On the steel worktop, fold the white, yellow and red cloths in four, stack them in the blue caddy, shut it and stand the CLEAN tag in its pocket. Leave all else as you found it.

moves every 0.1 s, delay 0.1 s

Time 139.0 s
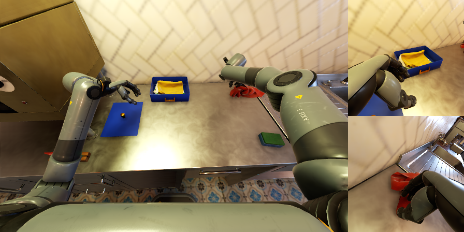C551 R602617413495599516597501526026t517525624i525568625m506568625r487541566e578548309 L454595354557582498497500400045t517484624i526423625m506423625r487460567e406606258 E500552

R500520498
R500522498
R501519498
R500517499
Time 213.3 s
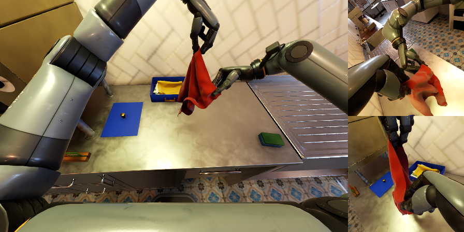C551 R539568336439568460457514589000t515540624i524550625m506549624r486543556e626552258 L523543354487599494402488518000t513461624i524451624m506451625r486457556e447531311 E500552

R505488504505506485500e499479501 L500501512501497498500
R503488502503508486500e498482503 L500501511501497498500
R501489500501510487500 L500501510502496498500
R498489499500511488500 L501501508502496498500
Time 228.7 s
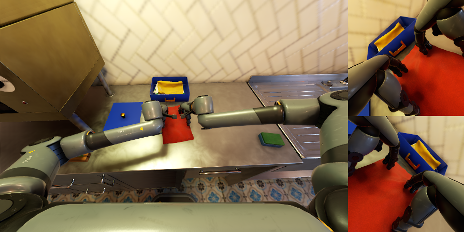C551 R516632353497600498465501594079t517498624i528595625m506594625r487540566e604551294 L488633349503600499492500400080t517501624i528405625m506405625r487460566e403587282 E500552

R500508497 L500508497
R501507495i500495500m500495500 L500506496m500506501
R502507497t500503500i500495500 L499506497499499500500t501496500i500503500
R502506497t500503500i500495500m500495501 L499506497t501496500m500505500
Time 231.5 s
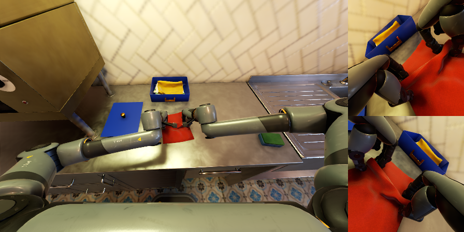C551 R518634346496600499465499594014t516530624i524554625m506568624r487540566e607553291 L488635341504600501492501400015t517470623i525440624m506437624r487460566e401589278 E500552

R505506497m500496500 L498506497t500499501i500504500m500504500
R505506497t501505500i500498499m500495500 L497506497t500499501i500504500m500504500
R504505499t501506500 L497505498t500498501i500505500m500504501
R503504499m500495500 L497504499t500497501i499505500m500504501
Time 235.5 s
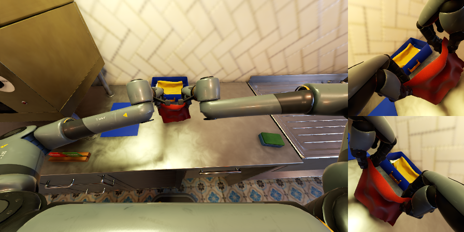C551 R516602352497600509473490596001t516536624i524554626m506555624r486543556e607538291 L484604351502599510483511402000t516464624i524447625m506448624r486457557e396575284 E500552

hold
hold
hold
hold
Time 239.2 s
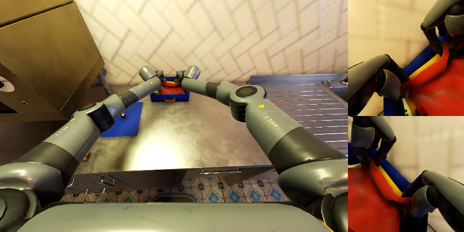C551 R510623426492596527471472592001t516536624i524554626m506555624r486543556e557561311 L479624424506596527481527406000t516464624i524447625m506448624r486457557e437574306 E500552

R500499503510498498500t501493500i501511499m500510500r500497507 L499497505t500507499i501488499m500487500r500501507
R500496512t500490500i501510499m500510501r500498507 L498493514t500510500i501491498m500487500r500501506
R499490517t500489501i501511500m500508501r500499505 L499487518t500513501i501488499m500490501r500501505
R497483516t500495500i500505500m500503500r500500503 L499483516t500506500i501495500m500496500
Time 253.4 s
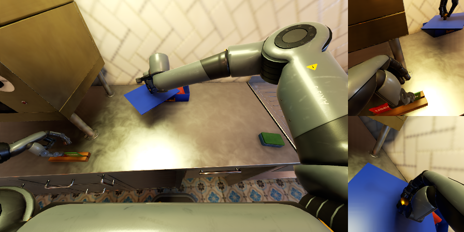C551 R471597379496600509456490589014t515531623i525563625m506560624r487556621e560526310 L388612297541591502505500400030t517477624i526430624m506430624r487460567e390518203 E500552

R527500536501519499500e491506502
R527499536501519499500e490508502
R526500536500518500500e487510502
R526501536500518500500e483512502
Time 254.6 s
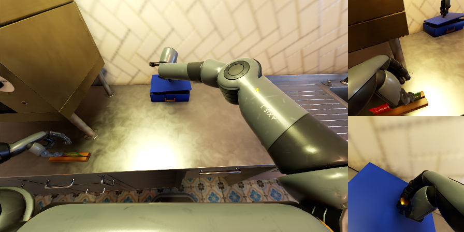C551 R494605415501600510512490599014t516531623i525563625m506560624r487556621e543542311 L388612297541591502505500400030t517477624i526430624m506430624r487460567e390518203 E500552

hold
hold
R499502501501501501500
R498506502501503502500
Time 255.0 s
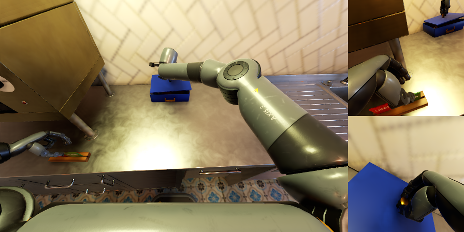C551 R494605415501599511512489599014t516531623i525563625m506560624r487556621e542543311 L388612297541591502505500400030t517477624i526430624m506430624r487460567e390518203 E500552

R498508502501503501500
R498507502501502501500
R499507501
R499507500
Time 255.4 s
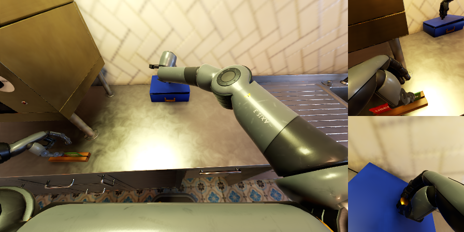C551 R494609416499599511516489598014t516531623i525563625m506560624r487556621e540546311 L388612297541591502505500400030t517477624i526430624m506430624r487460567e390518203 E500552

R500507500
R501506500
hold
R500500499
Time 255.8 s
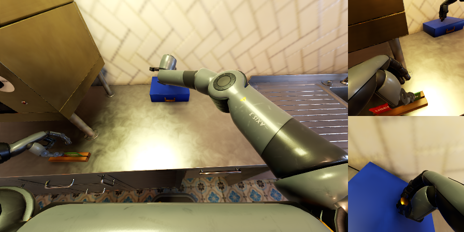C551 R493612416499599512516489598014t517531623i525563625m506560624r487556621e538549310 L388612297541591502505500400030t517477624i526430624m506430624r487460567e390518203 E500552

hold
hold
R500501500t504515496i499489497m500496498 L499504499500502500500
Rt499500500i500499500m500499500 L498508499500504500500
Rt500499500i500501500m500501500r500501500 L498510499500504500500e494501510
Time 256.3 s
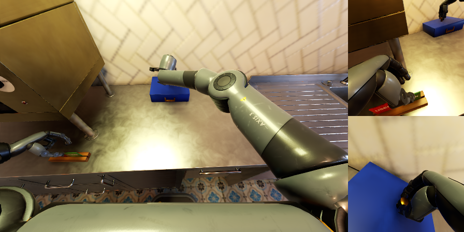C551 R493612416499599512516489598014t517530623i525563625m506560624r487556621e538550310 L387612297541591502504500400030t517477624i526430624m506430624r487460567e389519204 E500552

Rt500499500i500501500m500502500r500502500 L498510499e496499508
Rt500499500i500502500m500502500r500503500 L499510499500501500500e496501507
Rt500498500i500503500m500503500r500504500 L500510500500501500500e496501506
Rt501493499i501507499m500509499r499508500 L500510500e496501507
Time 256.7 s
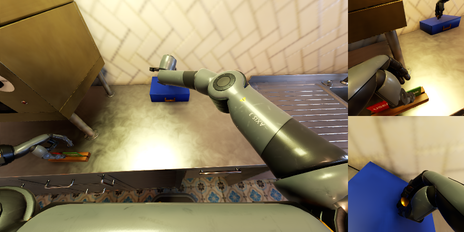C551 R493612416499599511516489598020t516528624i525566626m506563625r486558621e538550310 L387617296541591500500500400030t517477624i526430624m506430624r487460567e387519208 E500552

R500497500t501489500i501510499m500512500r499513500 L500509500t500496500i500502500m500502500
R501486499t500492500i501507499 L500506500t500494500i500504500m500505500
R504475498500499500500t500496500r499510500
R512473494500495500500 Lt500496500i500504500m500505500
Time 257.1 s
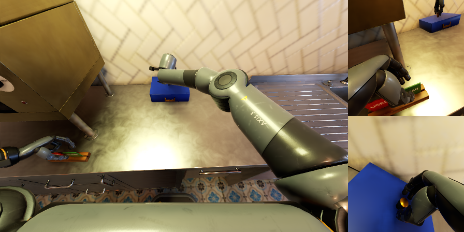C551 R493610416499599512516489598039t517519624i526574625m506574625r485570621e540548311 L387621296541591500499500400025t517474624i525432624m506432624r487460567e386520209 E500552

R519479489500491500500e541466504 Lt500496500i500504500m500505500
R528486484499487500500e551469500 Lt500496500i500504500m500505500
R535492479499484500500e558474495 Lt500496500i500504500m500505500
R539495477499482499500 Lt500496500i500504500m500505500
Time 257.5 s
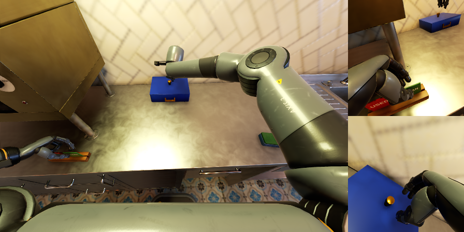C551 R503600411498599512500488599040t517518623i526575624m506575625r485575621e563532311 L387621296541591500499500400013t517468624i525438624m506439625r487460567e386520209 E500552

R540496475498481499500 Lt500496500i500504500m500505500
R541497474498481500500 Lt500496500i500504500m500505500
R541498474499482500500e546486478 Lt500496500i500504500m500505500
R542500473498482499500 Lt500496500i500505500m500505500
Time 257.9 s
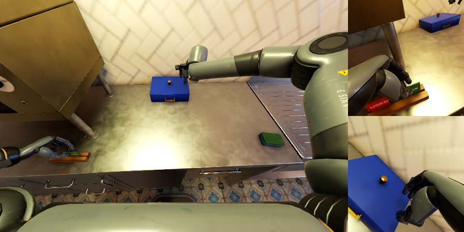C551 R518598401497599511476489596040t517518623i526575624m506575625r485575621e581527306 L387621296541591500499500400004t517464624i524442624m506444625r487460567e386520209 E500552

R542501472498482499500 Lt500501500i500505500m500500499
R542503470498483500500 Lt500498499i500501500m500502499
R543506468497483499500 Lt501492497i500501499m500504498r500500499
R543507467497484499500 Lt502485495i500503498m500507497r500500497
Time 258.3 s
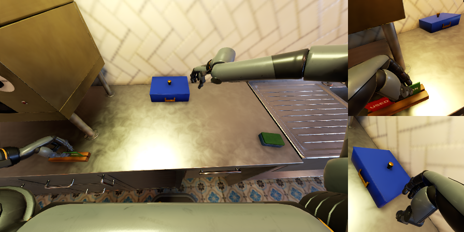C551 R536598389496600509452490587040t517518623i526575624m506575625r485575621e598522294 L387621296541591500499500400001t517464624i524446625m506446625r487460567e386520209 E500552

R543507467498484499500 Lt502483494i500506497m500508496
R543507467498484499500 Lm500509496r500500497
R540506469497484499500 Lr500500497
R525504481498490499500 Lt502486495r500500497
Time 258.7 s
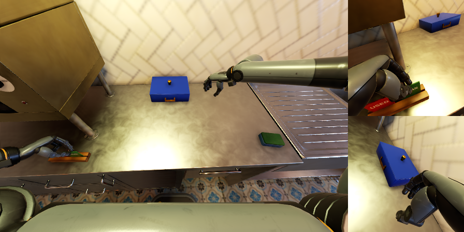C551 R555601375496600506432493573040t517518623i526575624m506575625r485575621e612524281 L387621296541591500499500400000t517461623i524446624m506446625r487460564e386520209 E500552

R508502494 Lr500500497
hold
Lr500499497
R500500500499500500500
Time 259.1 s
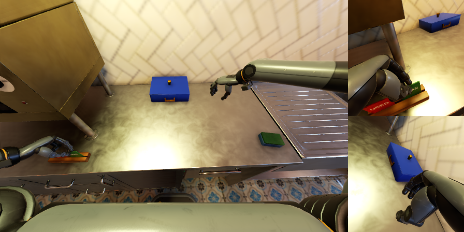C551 R561602370496600504426495567040t517518623i526575624m506575625r485575621e615526277 L387621296541591500499500400000t517461623i524446624m506447625r487460560e386520209 E500552

hold
L500494499r500499498
L500483500
L506478501
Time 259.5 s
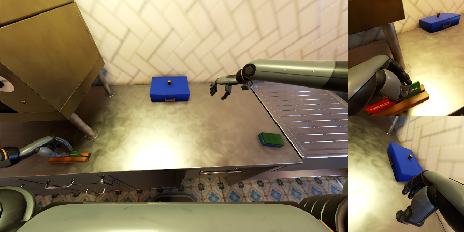C551 R561602370496600503426495567040t517518623i526575624m506575625r485575621e615526277 L387618296541591500499500400000t517461623i524446624m506447625r487458557e387518208 E500552

L516480502
L528486504
L538492507
L546496508
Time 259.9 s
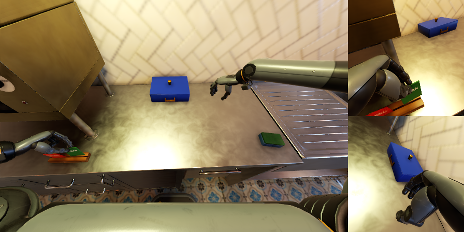C551 R561602370496600503426495567040t517518623i526575624m506575625r485575621e615526277 L393611297541591500500500400000t517461623i524445624m506448625r486458556e390515206 E500552

R500500500 L551499509
L551500512
L550499516
L546498521500500500500
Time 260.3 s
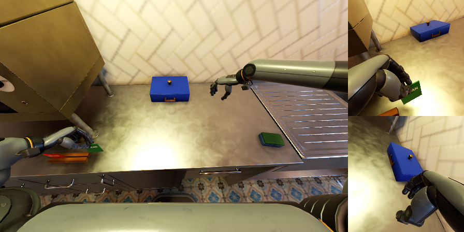C551 R561602370496600503426495567040t517518623i526575624m506575625r485575621e615526277 L415611301541591500500500400000t517461623i524445624m506448625r486458556e390513208 E500552

L542498527
L536498529500500501500
L528498527
L522498523
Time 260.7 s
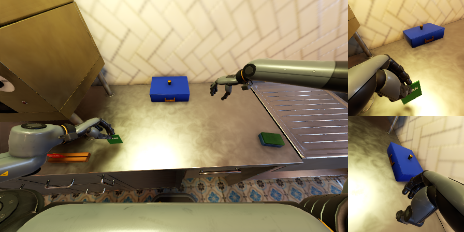C551 R561602370497600503426495567040t517518623i526575624m506575625r485575621e615526277 L433610312540591499499500400000t517461623i524445624m506448625r486458556e383514223 E500552

L522497522
L522497522e495507529
L523497522501501500500
L523498523
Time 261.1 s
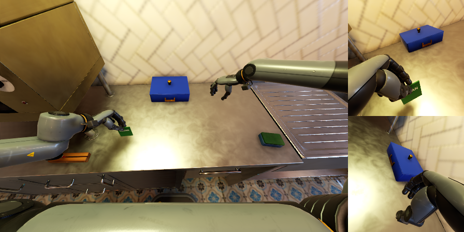C551 R561602370497600503426495567040t517518623i526575624m506575625r485575621e615526277 L443609322541591500500500400000t517461623i524445624m506448625r486458556e381516237 E500552

L521498524
L520497524e482586508
Re499499501 L523496524
L526497527
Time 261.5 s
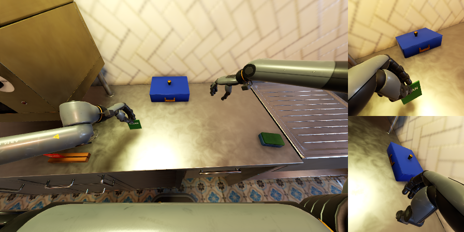C551 R561602370496600503426495567040t517518623i526575624m506575625r485575621e615525277 L453608334541591500500500400000t517461623i524445624m506448625r486458556e373549245 E500552

L532497534
L536498540500499500500
L535497542
R500500500 L534497542
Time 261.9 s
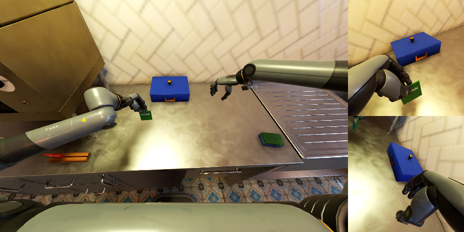C551 R561602370497600503426495567040t517518623i526575624m506575625r485575621e615525277 L465608347541591500500500400000t517461623i524445624m506448625r486458556e379566259 E500552

L533497542501499500500
L533497543
L533497543
L531498543501498500500
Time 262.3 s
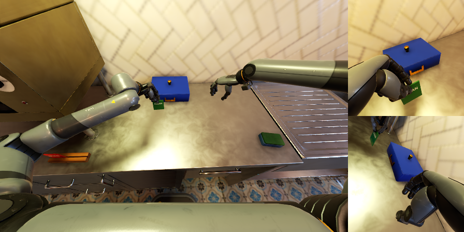C551 R561602370497600503426495567040t517518623i526575624m506575625r485575621e615525277 L480607365541591499500499400000t517461623i524445624m506448625r486458556e393576280 E500552

L527499540
L521502536
L513506530
L506508522t500486495i499507497m500507496r500499500
